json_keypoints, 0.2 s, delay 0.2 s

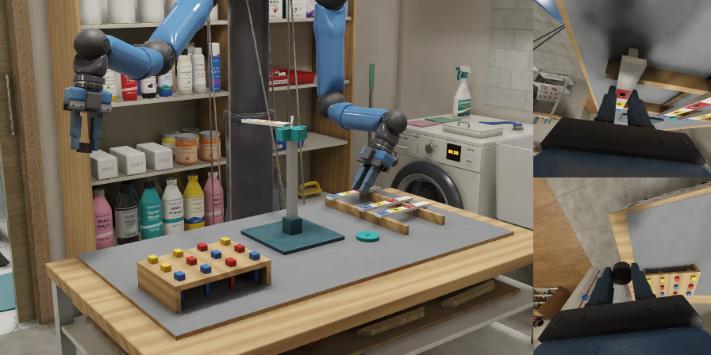R 632 -641 283, 21 -16 -97, -20 96 -20, 33. L 437 153 51, 14 -56 -82, 97 25 0, 23. Base. Camera 2213 -791 612, -91 33 -26, 35 94 0
{"right": {"points": [607.1, -622.6, 398.4, 637.3, -666.7, 287.8, 626.6, -616.0, 277.3]}, "left": {"points": [420.5, 219.3, 148.9, 458.3, 157.9, 50.6, 416.4, 147.1, 50.7]}, "base": [0.0, 0.0, 0.000]}

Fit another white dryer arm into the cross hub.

{"right": {"points": [607.1, -622.7, 398.5, 636.2, -661.2, 286.7, 627.8, -621.6, 278.5]}, "left": {"points": [423.6, 212.8, 197.7, 458.8, 151.6, 99.3, 427.8, 142.3, 99.4]}, "base": [0.0, 0.1, 0.000]}
